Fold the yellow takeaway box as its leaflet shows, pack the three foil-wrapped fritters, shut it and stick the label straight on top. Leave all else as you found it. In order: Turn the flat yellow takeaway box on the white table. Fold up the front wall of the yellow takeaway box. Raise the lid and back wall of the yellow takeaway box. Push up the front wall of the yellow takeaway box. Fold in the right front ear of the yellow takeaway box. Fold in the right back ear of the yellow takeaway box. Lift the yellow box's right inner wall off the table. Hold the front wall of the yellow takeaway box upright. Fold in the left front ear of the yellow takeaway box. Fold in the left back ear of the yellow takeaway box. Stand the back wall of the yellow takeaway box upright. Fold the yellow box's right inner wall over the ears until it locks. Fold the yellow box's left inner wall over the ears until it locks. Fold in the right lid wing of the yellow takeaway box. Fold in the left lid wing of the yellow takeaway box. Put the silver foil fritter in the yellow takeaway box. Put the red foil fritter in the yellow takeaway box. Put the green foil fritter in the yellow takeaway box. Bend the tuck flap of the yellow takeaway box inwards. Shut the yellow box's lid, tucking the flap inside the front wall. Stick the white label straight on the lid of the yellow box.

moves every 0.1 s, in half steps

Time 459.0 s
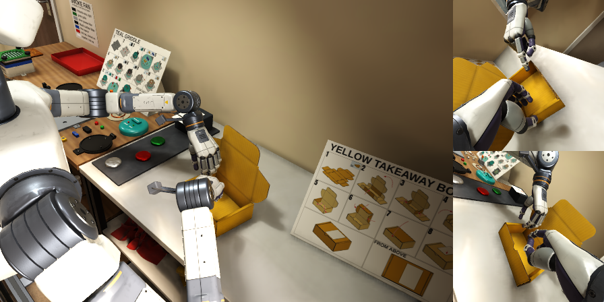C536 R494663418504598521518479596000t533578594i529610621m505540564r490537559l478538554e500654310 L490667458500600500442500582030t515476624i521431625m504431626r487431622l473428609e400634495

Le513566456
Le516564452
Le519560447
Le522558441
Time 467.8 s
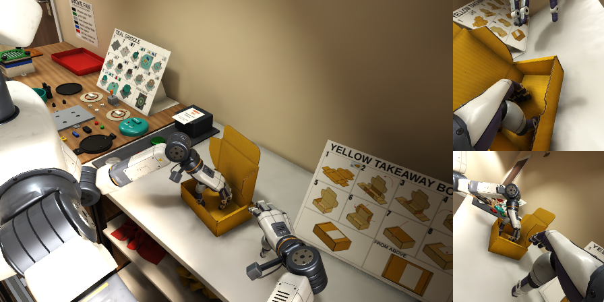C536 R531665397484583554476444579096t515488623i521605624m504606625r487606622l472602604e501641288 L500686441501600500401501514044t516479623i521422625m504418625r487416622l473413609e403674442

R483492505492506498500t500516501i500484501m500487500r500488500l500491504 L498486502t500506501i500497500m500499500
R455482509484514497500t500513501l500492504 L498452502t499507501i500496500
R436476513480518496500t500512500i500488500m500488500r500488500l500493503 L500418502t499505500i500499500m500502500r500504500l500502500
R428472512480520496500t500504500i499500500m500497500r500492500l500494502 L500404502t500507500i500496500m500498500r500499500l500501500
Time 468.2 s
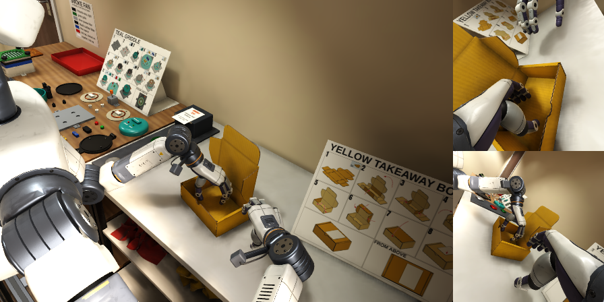C536 R524662399489588547482452586074t515502624i521589625m504593625r487594622l472594607e501635283 L500678441500600500401500514052t515485624i521419625m504417625r487416622l473413609e407672443

R428472514478520497500t500512500i499494500m500495500r500491500l500493502 L484410507499504496500m500498500r500499500
R430472514478520497500t500506500i500495500m500495500r500495500 L460422516498508489500t500504500l500499500e490490539
R434474525478520497500r500496500 L429438528496512481500e441502555
R439480538478520497500t500501500m500499500 L409454534493516474500e409514546
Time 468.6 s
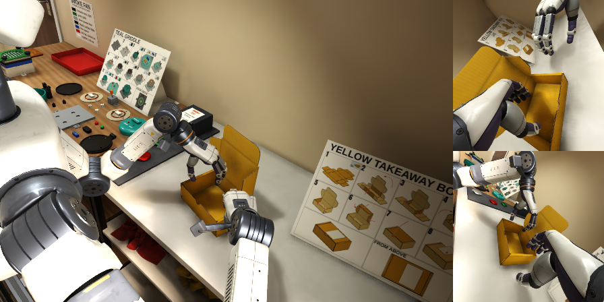C536 R510657401497594534493466594060t515510624i521585625m504587625r487586622l472587609e505628282 L493661444507600499402508519060t515490624i521415625m504416625r487415622l473413609e406670450

R452486555476520499500t500499500m500497500r500499500 L408474548492520472500e398522520
R467494569475518501500 L425492568490522471500e405518505
R478498577475516501500 L448510585487524473500e419508508
R477500579476514499500 L462520596487526473500e436500515
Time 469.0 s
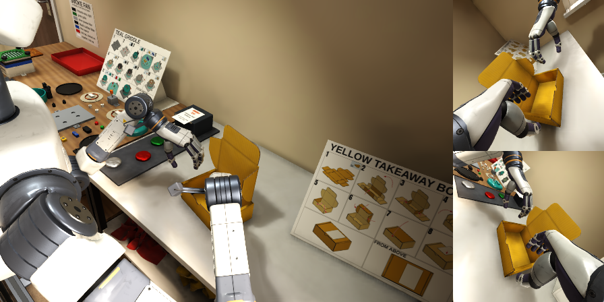C536 R502655413500598518505482598060t515510624i521585625m504584625r487585622l472587609e512638304 L478658456527596489410529532060t515490624i521415625m504416625r487415622l473413609e387673454

R486504579480512500500 L469524602487526473500e447490530
R500514578484508501500 L471526602487526473500e459484539
R511526574485506501500 L471526602487526475500e480482539
R514530570487506501500 L473524601487526475500
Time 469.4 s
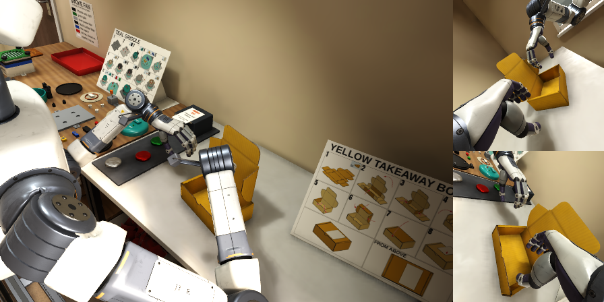C536 R502658429501600505512495599060t515509624i521585625m504584625r487585622l472587609e515641327 L472663476540588474424548544060t515490624i521415625m504416625r487415622l473413609e379671460

R511542553491506502500 L481516572492518480500
R508554532496504501500 L492508531
R502566511498502500500 L497502504500502498500
R502568500
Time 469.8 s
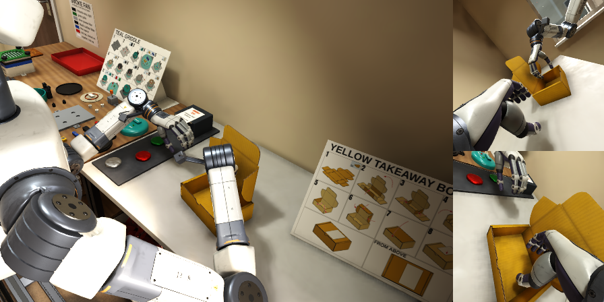C536 R503668437500600500515500599060t515509624i521585625m504584625r487585622l472587609e513644335 L470665486546583467433556548060t515490624i521415625m504416625r487415622l473413609e380669464

R502570498
R502568500
R500558500
R498544500
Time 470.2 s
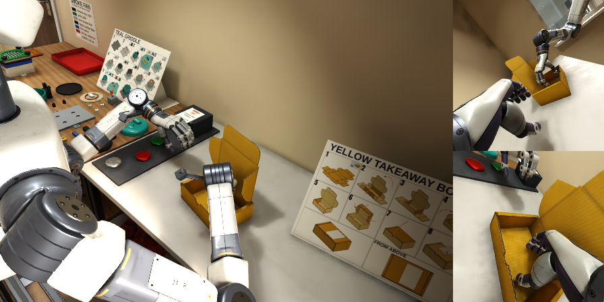C536 R504682437500600500515500599060t515509624i521585625m504584625r487585622l472587609e509649332 L470665486546583467433556548060t515490624i521415625m504416625r487415622l473413609e380669464

R498534500
R500530500
R502522500
hold
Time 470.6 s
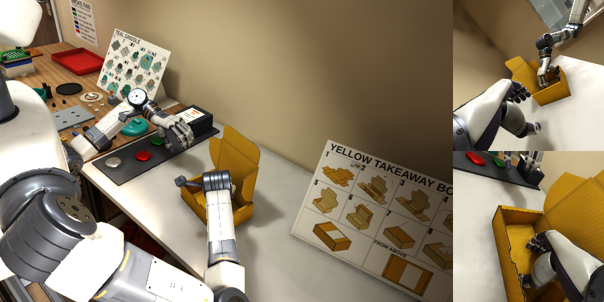C536 R503686437500600501515499599059t515509624i521583625m504583625r487585622l472587609e507651331 L469664485546583468433556548060t515490624i521415625m504416625r487415622l473413609e380668464

hold
Rt500501500m500501501
Rm500502501
Ri500502500
hold
Rt500502500m499503501 L505502503
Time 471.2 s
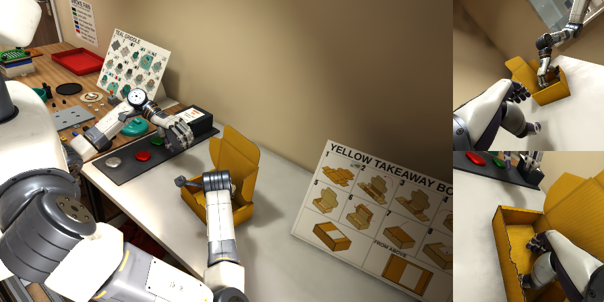C536 R503686437500600501515499599059t515508624i521583625m504583625r487585622l472587609e507651331 L469665485546583468433556548060t515490624i521415625m504416625r487415622l473413609e380669464

hold
Rt500502501 L504502503
Ri500502501
Rm500504501
Rt500502500 Lt501500500i500499500
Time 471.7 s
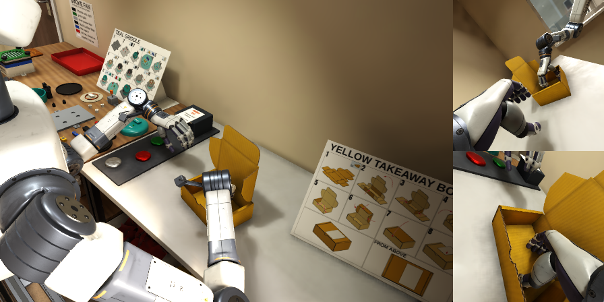C536 R503686437500600501515499599060t515509625i521585626m504584625r487585622l472587609e508651332 L470665486546583468433556548060t515490624i521415625m504416625r487415622l473413609e380668464

Ri500501500 Lt521489501i501488499m500493501r500498500
Lt547465491i502474494m500478502r499488500l498495499
Rt500503500 Lt553442474i504456483m500455494r498467495l494485494
Lt531429458i505456475m500442478r496451483l491475487
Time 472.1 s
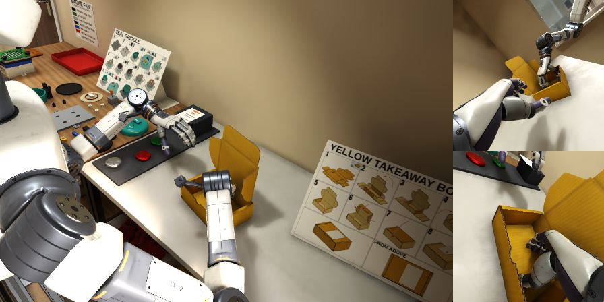C536 R503686437500600501515499599060t515509624i521585626m504584625r487585622l472587609e507651331 L470665486546583468433556548054t569449610i524379615m504381624r486392620l469403606e380668464

Ri499500499 Lt498437457i504473483m500461481r497460482l490471479
Lt484460472l493481484
Lt490486489i501494494m501494494r499490491
Lt496500502i501501501m501510508r499498498l499496495
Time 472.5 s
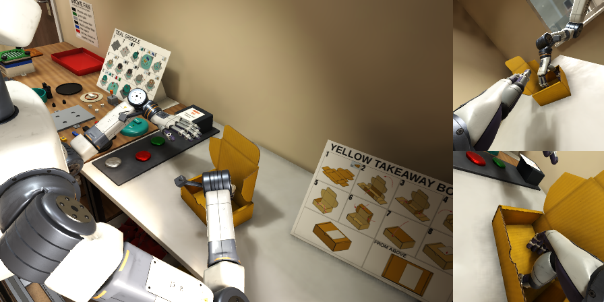C536 R503686437500600500515500599060t515509624i520585625m504585625r487585622l472587609e507651331 L470665486546583468433556548029t561399575i527359600m504351607r483359602l461380588e380668464

Ri501500500 Lt495510513i502509508m501562519r501534517l501511508
Lt486515517i502524518m501603491r505587507l508553516
Lt476519515i501526517m501590449r507598464l516581490
Lt478513507m502546443r506563438l515567461
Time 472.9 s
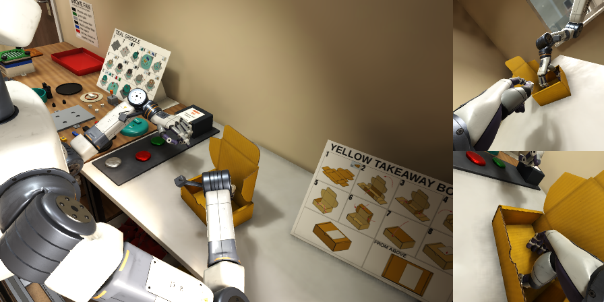C536 R503686437500600500515500599060t515509624i521585625m504585625r487585622l472587609e507651332 L470665486546583468433556548000t542416594i529384618m506459586r489458592l469450593e380668464

Li500510505l512529453
Lt496503501l504504474
Lt499502501m500499494l501500494
Rt500504500 L511504508l500500497
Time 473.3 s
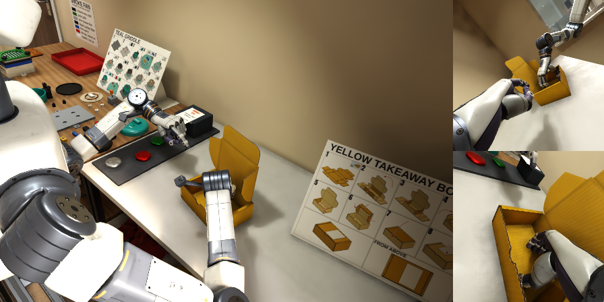C536 R503686437500600500515500599060t515509624i521585625m504585625r487585622l472587609e507651332 L470665486546583468433556548000t533421595i529390621m506460566r490462559l478463557e380668464

Rm500502502 L533512529496504497500t500501500
L555520548493506492500l500500498
L565526559492508490500t499500500
L565526550492508490500
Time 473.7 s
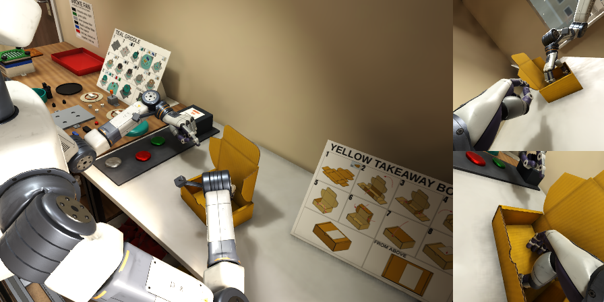C536 R503686437500600501515499599060t515509624i521585625m504584625r487585622l472587609e507651331 L480668495548579462438562548000t533422595i529390621m506460564r490462559l478463555e389664469

R500518498 L561522523494506491500e563480511
L557518493495502493500
L553516472497500495500
Rt500505500m500503501 L540512465496500497500
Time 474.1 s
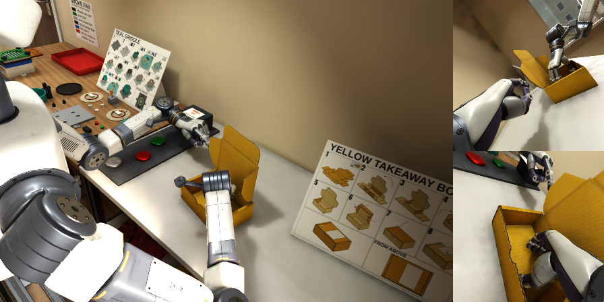C536 R503686437501600501515499599060t515509624i521585625m504584626r487585622l472587609e507651331 L491671492551575458442566547000t532422595i529390621m506460564r490462559l478463555e400662470

L510504461
L482500457
L468502457
Rt500505500 L470506457500498500500
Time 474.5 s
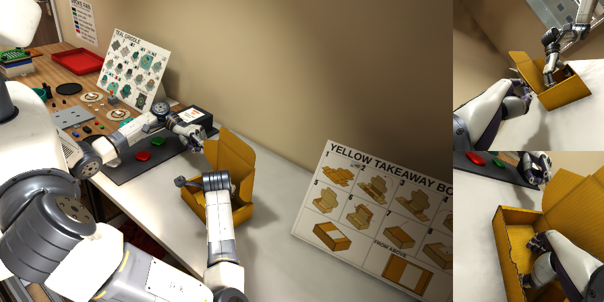C536 R503686437501600501515499599060t515509624i521585625m504584625r487585622l472587609e507651331 L488671484552574458442567547000t532422595i528391622m506460564r490462559l478463555e396667464

L483508454500492500500e465532450
L495506448500482500500i502499500
Rt500506500 L505504446500472500500
L513500450500466500500e452530435
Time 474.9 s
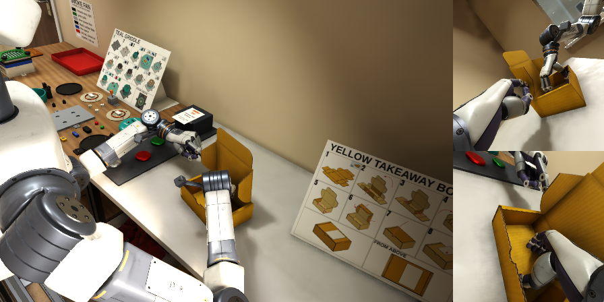C536 R503686437501600501515499599060t515509624i521585625m504584625r487585622l472587609e507651331 L486672474558574466436567537000t532422595i528391622m506460564r490462559l478463555e388673453

L518500455500462500500i503498499e450522447
L525500460500462500500e454514458
L535500469500464500500e470510467
L545500481500472500500i502497499e490504488
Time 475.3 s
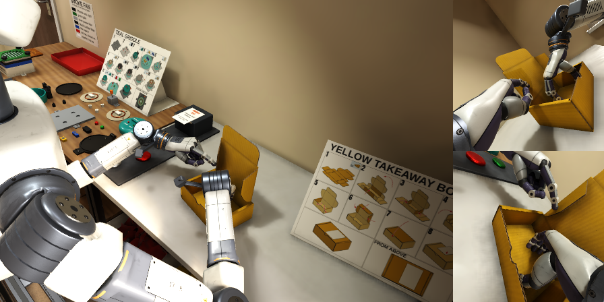C536 R503686437501600501515499599060t515509624i521585625m504585625r487585622l472587609e507651331 L492671467565574481429567520000t532422595i530391622m506460564r490462559l478463555e379677444

L551500500502484500500e511496515
L548502516502494500500i500497499e525492526
Rm500502501 L531502517
hold
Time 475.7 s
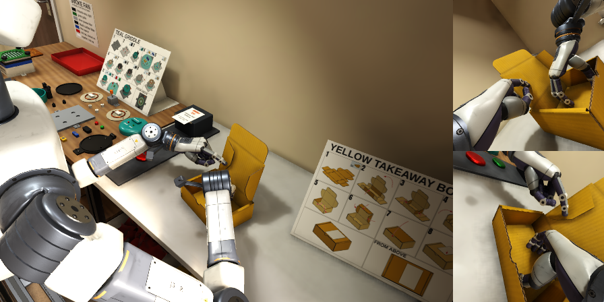C536 R503686437501600501515499599060t515509624i521585625m504585625r487585622l472587609e507651331 L499671469565574485428567517000t532422595i531390622m506460564r490462559l478463555e382676447

Li498498499
L494502499500502500500i497498499
Rt500506501 L465502493500508502500
L444502492500518502500
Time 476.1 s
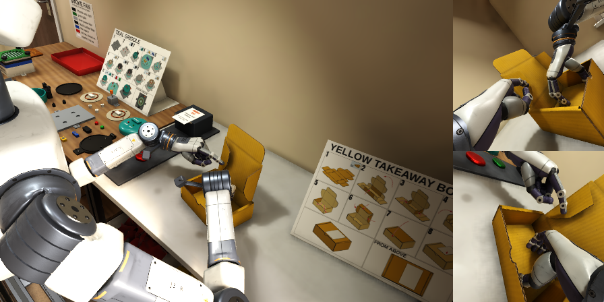C536 R503686437500600501515499599060t515509625i521585625m504585625r487585622l472587609e507651331 L494671467564574482428567520000t532422595i529388620m506460564r490462559l478463555e380676447

L449504512498528502500i498500500
Rm500501501 L466504536498536500500
L475506550500540500500i499501500
Rt500502499i500498500 L471502549502536502500i500501501
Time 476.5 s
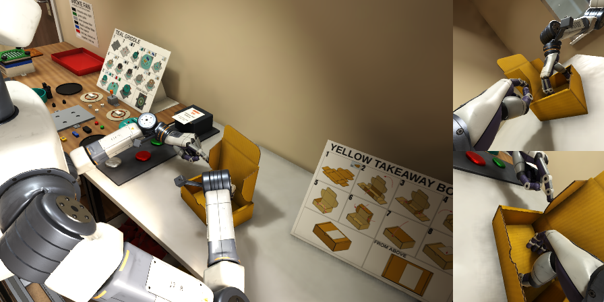C536 R503686437500600500515500599060t515509625i521585625m504585625r487585622l472587609e507651332 L486671473558574467436567537000t532422595i527389621m506460564r490462559l478463555e378672457

Rt500506499i500496500m500499499 L457490542503526507500i501501501
Rt501511499i500494500m500497499 L442478533505514513500
Rm500497500 L432468525508502518500i501501500
Rt500508500i500498500m500498500 L434468515511494517500e443482521
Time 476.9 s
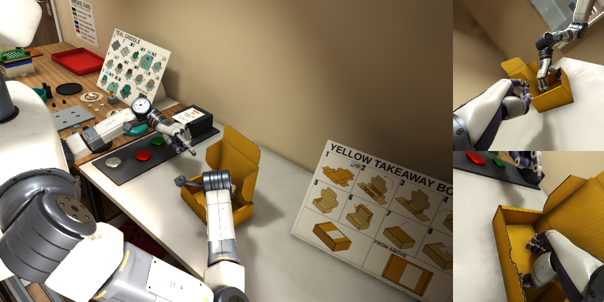C536 R503686437500600500515500599055t515511624i521581625m504582625r487585622l472587609e507651332 L474666479549581467433559545000t532422595i529390621m506460564r490462559l478463555e373666467

Rt500505500i500500501 L460480508508494512500
Rt500502500m500501500
Rt500501500i500501500
Rt501500500i500502500
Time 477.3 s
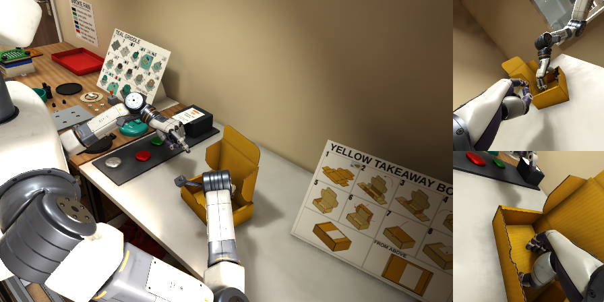C536 R503686437500600501515499599055t515512624i521581625m504583625r487585622l472587609e507651332 L470665480547583470430556545000t532422595i529390621m506460564r490462559l478463555e368665468

hold
Rt500499500
Lt500504504i499500501m500501502
Ri500503500 Lt499520518i497501501m499504514r500502505l501501502
Lt492554531i495503502m499484546r499498536l502504517
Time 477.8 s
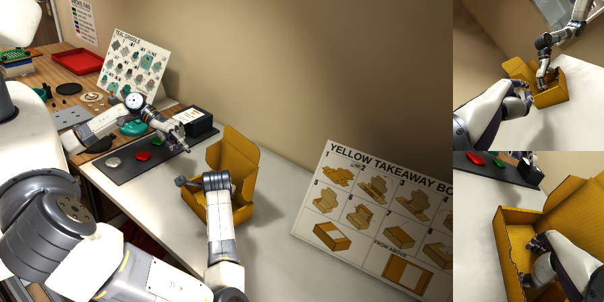C536 R503686437500600501515499599055t515511624i521581625m504583625r487585622l472587609e507651332 L470665480547583470430556545000t532432606i527390622m505463573r490464562l478464556e368665468

Lt487578525i494504502m499456557r496466560l499488545
Lt487561513i495503502m499435543r497436554l493452550
Lt489542498m499448517r498439527l492431528
Lt494520496r500464504l496449505
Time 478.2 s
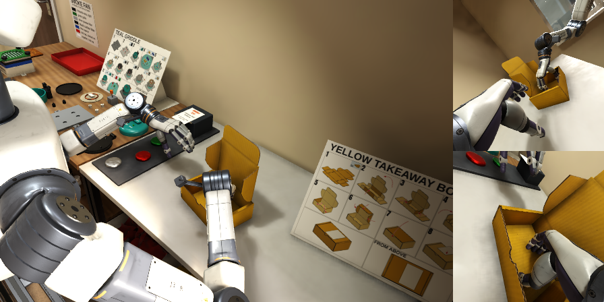C536 R503686437500600501515499599055t515511624i521581625m504583625r487585622l472587609e507651332 L470665480547583470430556545093t517505625i521395624m504400626r487405623l472412608e368665468

Lm500489499r500485498l499475494
Lr500491499l500491496
Rm500501501 Ll500495497
hold
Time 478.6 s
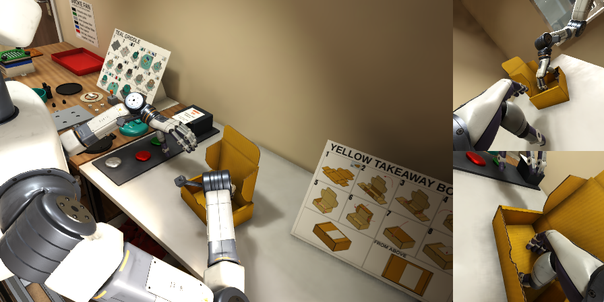C536 R503686437500600501515499599055t515511624i521581625m504583625r487585622l472587609e507651332 L470665480547583470430556545096t515512623i521395625m504393625r487393622l472397602e368665468

L502500500500500498500l500499500
L504494501500500492500l501501501
L508488500499500485500e492500498
L511482498500498482500l500499500e486496499
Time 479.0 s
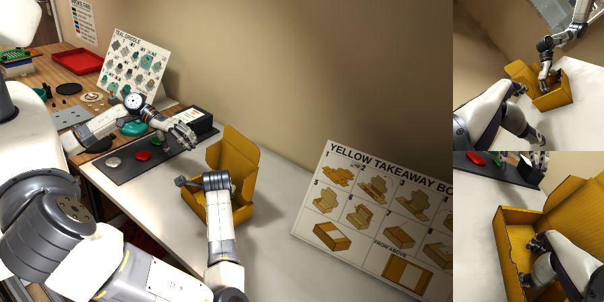C536 R503686437500600501515499599056t515511624i521582625m504583625r487585622l472587609e507651332 L471662479552579470434561545096t515512623i521395625m504393625r487393622l473397603e367665468

L513474499501496476500e482496498
L515466499500494469500e480498496
L514458503501490464500e476500497
L513454507500486459500e471498494
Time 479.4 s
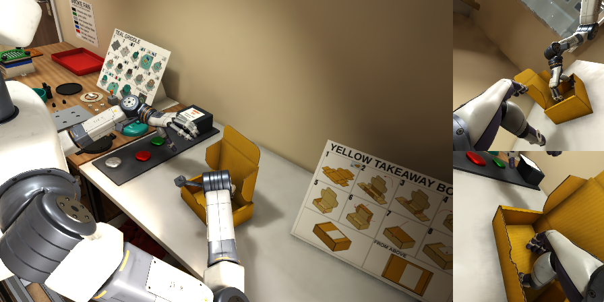C536 R503686437500600501515499599056t515511624i521582625m504583625r487585622l472587609e507651332 L474654479571566474447574542096t515512623i521395625m504393625r487393622l472397603e363665468

L511448515501482457500e469496493
L508446522498476459500e467494493
L504448531498470461500e465494493
L500452541495462464500e461494490
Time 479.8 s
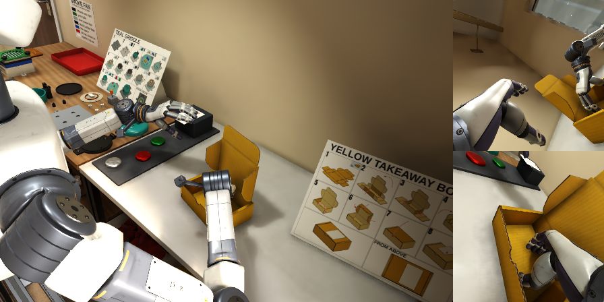C536 R503686437500600501515499599056t515511624i521582625m504583625r487585622l472587609e507651332 L476642485590542488464587534096t515512623i521395625m504393625r487393622l472397603e356663467

L495462552494456470500e459492489
L490476559492452478500e459490489
L484496568490448490500e457488489
L477518571487444501500e457486491
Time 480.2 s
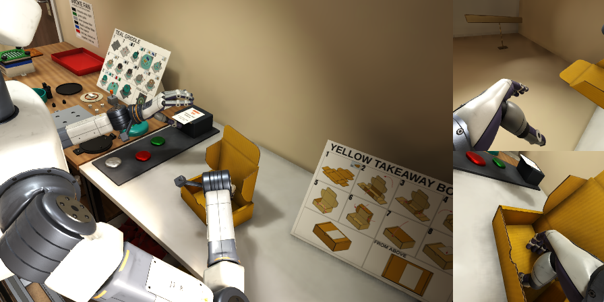C536 R503686437500600501515499599056t515511624i521582625m504583625r487585622l472587609e507651332 L473638498593531518466593516096t515512623i521395625m504393625r487393622l472397603e348661465

L469540569485444515500e457484491
L459560567484446527500e457482491
L448566565480450535500e459482489
L434562560477456540500e461482490
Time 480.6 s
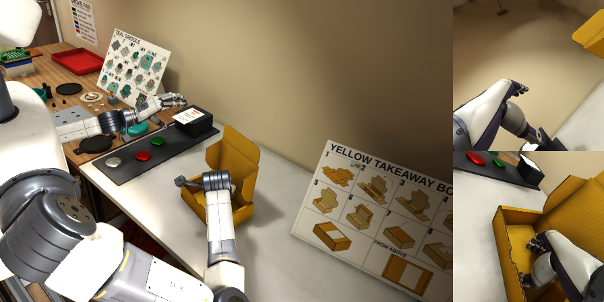C536 R503686437500600501515499599056t515511624i521582625m504583625r487585622l472587609e507651332 L463650513573552544448584488096t515512623i521395625m504393625r487393622l472397603e339657463

L426554550473464541500e463482490
L422540539471472539500e466482489
L419530524471478539500e468480489
L423524504471488539500e470482488
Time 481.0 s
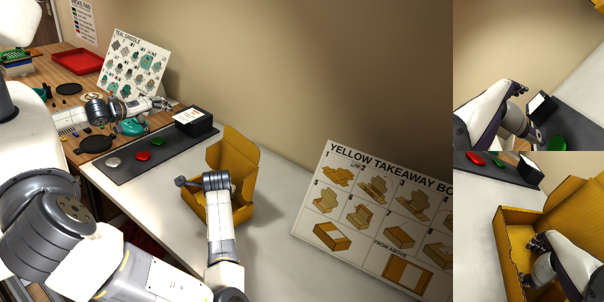C536 R503686437500600501515499599056t515511624i521582625m504583625r487585622l472587609e507651332 L445658519547577543431562463096t515512623i521395625m504393625r487393622l472396603e331653461

L427520487471496539500e471482490
L433518470472504537500e473482490
L438514454474512535500e473482492
L442510445477520534500e475482493
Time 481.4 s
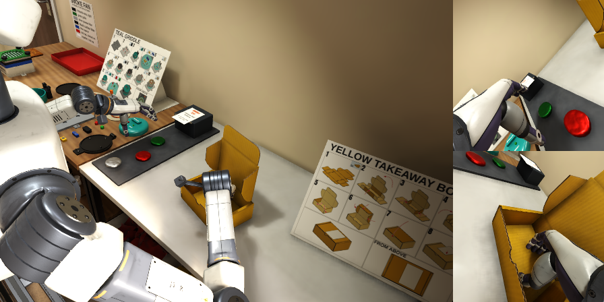C536 R503686437500600501515499599056t515511624i521582625m504583625r487585622l472587609e507651332 L430662511527593525417536458096t515512623i521395625m504393625r487393622l472396603e326650459

L447504440477524530500e478482496
L452500437480526528500e480482496
L458496438483528525500e482482496
L461494441485528521500e484482497
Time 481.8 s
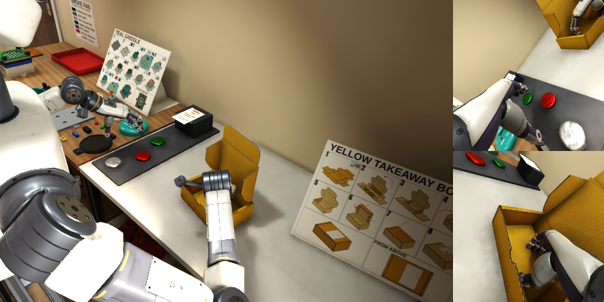C536 R503686437500600501515499599056t515511624i521582625m504583625r487585622l472587609e507651332 L420662498512599510405514472096t515512623i521395625m504393625r487393622l472396603e321646457

L464494448488526518500e486484497
L469494455488524516500e490488500
L475494462491520514500e493490503
L481494472492516511500e493492503
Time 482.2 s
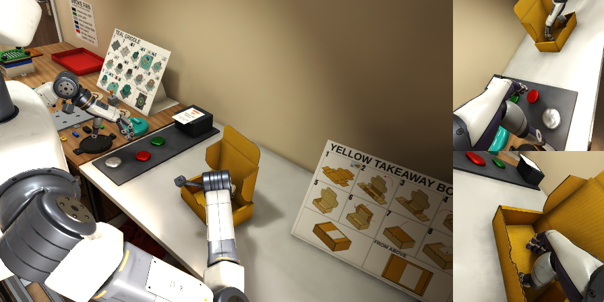C536 R503686437500600501515499599056t515511624i521582625m504583625r487585622l472587609e507651332 L413660488502600502401502487096t515512623i521395625m504393625r487393622l472396603e319644457

L488496481494512507500e495494503
L494498491
hold
hold
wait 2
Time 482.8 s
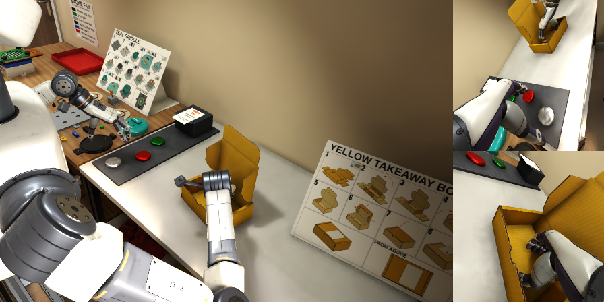C536 R503686437500600501515499599056t515511624i521582625m504583625r487585622l472587609e507651332 L411660486500600500400500491096t515512623i521395625m504393625r487393622l472396603e318643457

R503482496 L502516502t500494502i500503501m500504500r500504500l500503502
R503446496 L502530502t500490502i500512501m500512500r500512500l500510505
R502414500500498500500t500498500i500501500 L502538500
R497410495 L500536500i500508499m500510500r500509500l500504502
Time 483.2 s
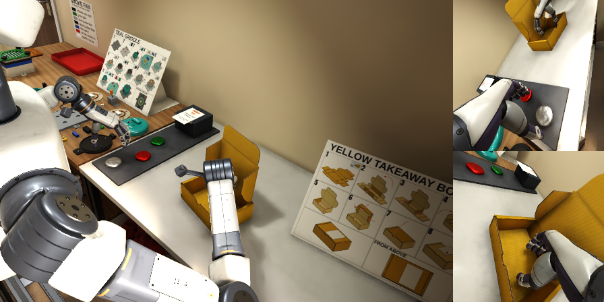C536 R504675436500600500514500599058t515510624i521584625m504584626r487585622l472587609e510648333 L411666486500600500400500491082t516503625i521407626m504404625r487404622l472405607e318644454

R496412479504496499500 L498538498t499497499l500502501
R494422458510494500500 L498536500t499497500
R490438429516492499500 L500522498t500497500r500501500
R489454406521490498500 Lt500496501i500502501m500502500
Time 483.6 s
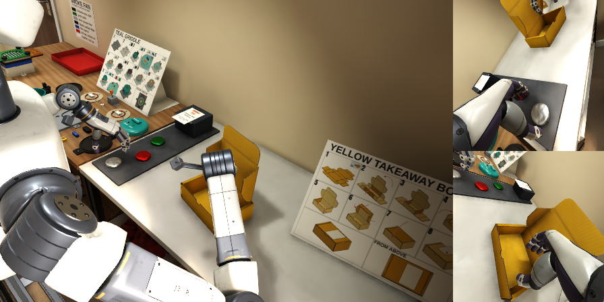C536 R502660426501600508510492599059t515509624i521584625m504584626r487585622l472587609e513643325 L411671486500600500400500490076t515500625i521408625m504408625r487407622l472406608e317646451

R507470397525484499500 L500500498t500498500i500500501m499500500
R533482401528480502500 L500500500t500497500i500502500m500501500
R565498415528478504500 Lt500493500i500505500m500502500
R586510430527478506500 Lt501487500i500508500m500504500
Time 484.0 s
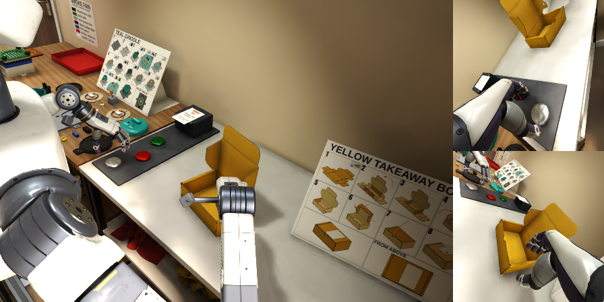C536 R510657408498596527496473596059t515509624i521584625m504584626r487585622l472587609e509636295 L411671486500600500400500490068t515494625i521412626m504410625r487407622l472406608e317646451

R597516436527478506500 Lt500503500i500497500m500499500
R601516437527478506500
R599516437528478504500
R597516438530476504500 Lt500503499
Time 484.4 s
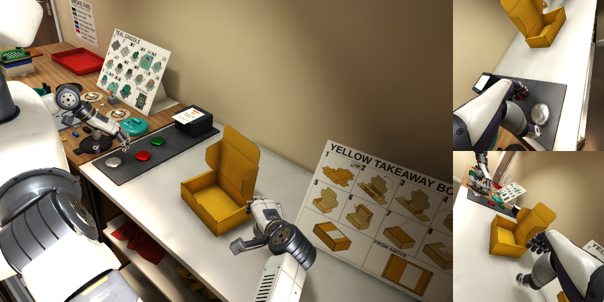C536 R530660396489589544483455588059t515509624i521584625m504584626r487585622l472587609e504630283 L411671486500600500400500490074t515498625i521408626m504408625r487407622l472406608e317646451

R594516440530476504500
R587514445528476504500
R554508464516484501500
R519504488
